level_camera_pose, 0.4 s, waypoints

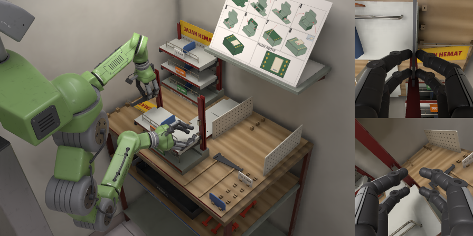R -17 1010 1105, 84 30 45, 26 50 -82, 17, tips 18 -16 146, 18 17 146, -18 16 146, -18 -15 146. L -184 982 1339, 7 100 6, -66 0 75, 4, tips 19 10 147, 18 -10 147, -18 -10 146, -18 10 146. Base. Camera 2062, -4 64 77, 100 6 0
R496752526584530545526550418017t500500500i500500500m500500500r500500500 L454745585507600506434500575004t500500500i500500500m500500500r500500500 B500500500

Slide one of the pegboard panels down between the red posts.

R496752553577546543536525410014t500501500i500499501m500500501r500499500 L454742584507600506434500575031t500514500i500486499m500487500r500514500
